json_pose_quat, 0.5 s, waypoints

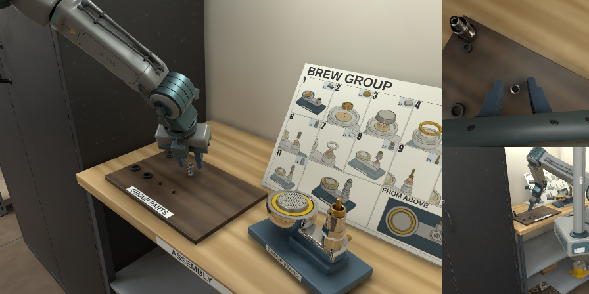R 561 308 48, 21 40 -89, 88 -47 0, 34. Camera 412 -429 468, 26 85 -45, 96 -29 0
{"arm": {"position": [0.561, 0.308, 0.048], "rotation": [0.120, -0.835, -0.500, -0.199], "gripper": 0.034}}

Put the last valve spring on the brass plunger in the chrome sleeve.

{"arm": {"position": [0.562, 0.307, 0.053], "gripper": 0.000}}
